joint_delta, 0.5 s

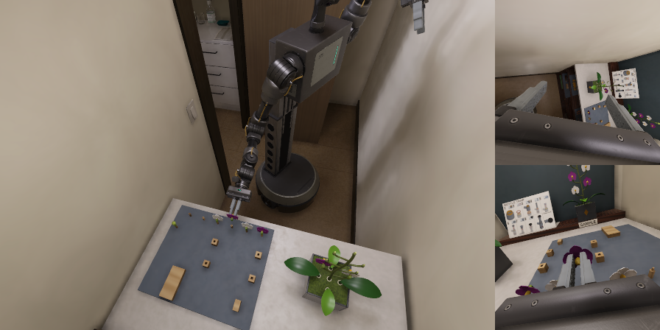R joints -20 6 56 102 5 -16 19, 238 -759 122, 47 -87 -15, -88 -48 0, 11. L joints 166 2 -112 87 -48 40 -152, 458 -57 731, 56 -31 -77, 8 -90 43, 110. Torso joints 867. Base. Camera 656 -996 1096, -46 39 -80, 70 71 -6

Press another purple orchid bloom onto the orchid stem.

R597523438571540381411489 B500500500
